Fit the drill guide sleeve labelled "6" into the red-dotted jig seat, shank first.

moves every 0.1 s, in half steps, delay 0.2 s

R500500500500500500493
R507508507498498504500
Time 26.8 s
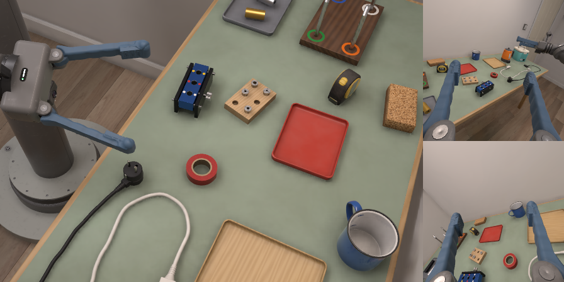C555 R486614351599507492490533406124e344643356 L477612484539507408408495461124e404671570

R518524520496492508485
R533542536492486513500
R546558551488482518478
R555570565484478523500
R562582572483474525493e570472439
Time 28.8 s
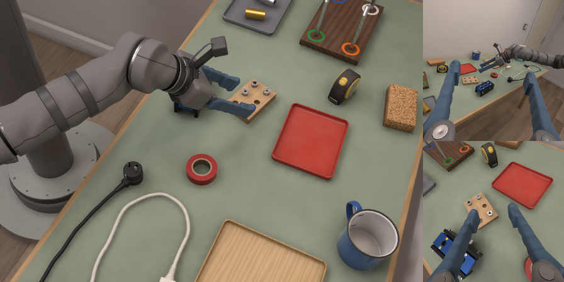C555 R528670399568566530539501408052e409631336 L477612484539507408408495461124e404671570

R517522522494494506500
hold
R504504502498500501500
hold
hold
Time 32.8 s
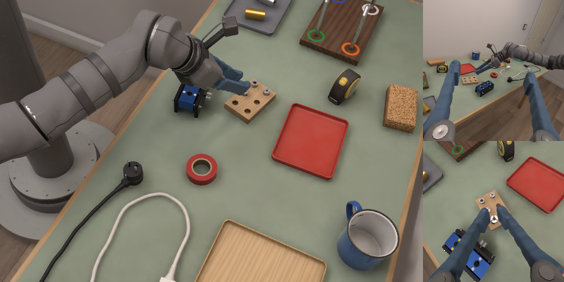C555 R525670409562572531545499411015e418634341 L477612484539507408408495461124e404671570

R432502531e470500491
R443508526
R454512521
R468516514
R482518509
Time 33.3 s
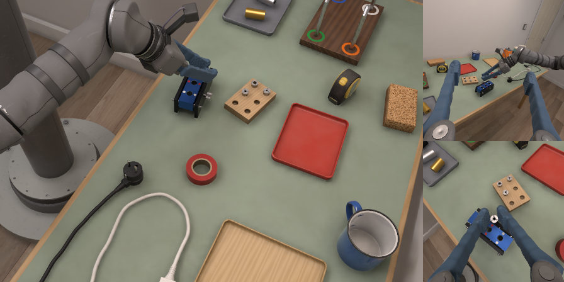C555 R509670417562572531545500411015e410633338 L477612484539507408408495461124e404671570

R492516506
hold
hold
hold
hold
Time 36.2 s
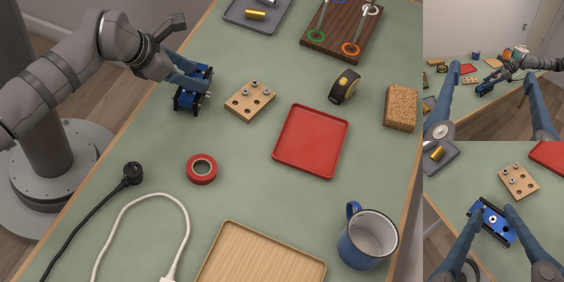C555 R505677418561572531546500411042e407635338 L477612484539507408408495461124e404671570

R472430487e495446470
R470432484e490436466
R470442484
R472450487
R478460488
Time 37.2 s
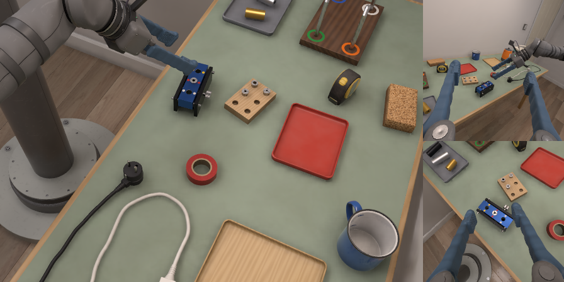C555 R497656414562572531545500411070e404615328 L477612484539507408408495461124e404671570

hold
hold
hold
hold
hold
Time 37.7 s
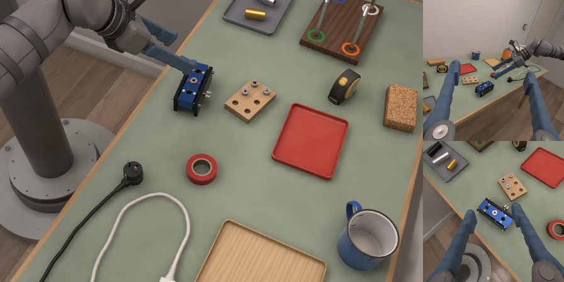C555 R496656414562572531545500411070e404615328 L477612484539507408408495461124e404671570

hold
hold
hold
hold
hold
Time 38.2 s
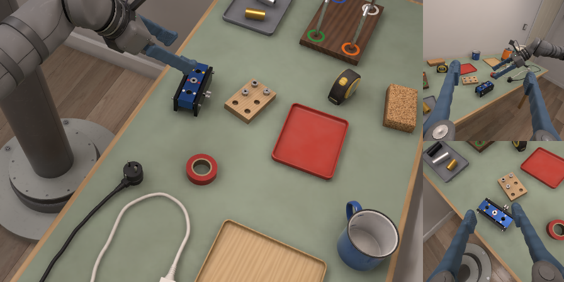C555 R496656414562572531545500411070e404615328 L477612484539507408408495461124e404671570

done
